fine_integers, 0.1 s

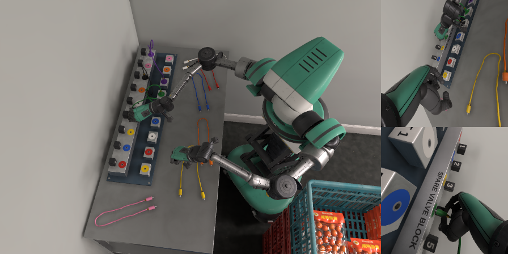R 682 -472 89, 34 -82 -46, 93 38 2, 1, tips 18 36 106, 19 58 108, 7 45 63, -10 42 56, -22 41 51. L 621 -49 177, 25 8 -96, -31 95 0, 11, tips 18 -28 106, 18 -65 108, 6 -44 74, -10 -40 66, -22 -39 60. Base. Camera 846 467 1412, -25 -45 -86, -86 51 -2
68229,-47195,8856,11944,17530,-7089,84,1793,3568,10587,1850,5809,10802,663,4496,6271,-968,4225,5614,-2176,4120,5140,62099,-4882,17678,-4559,28384,578,1141,1751,-2818,10616,1769,-6542,10755,616,-4376,7423,-1032,-4014,6611,-2157,-3905,5972,0,0,0

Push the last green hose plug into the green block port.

68116,-46936,8204,12020,17462,-6926,0,2164,6193,8629,2447,3111,8652,665,4498,6262,-975,4239,5579,-2112,4038,5215,62177,-4892,17648,-4560,28392,586,1156,1775,-2750,10662,1761,-6592,10747,613,-4433,7439,-1041,-4021,6622,-2091,-3901,6045,3,7,2
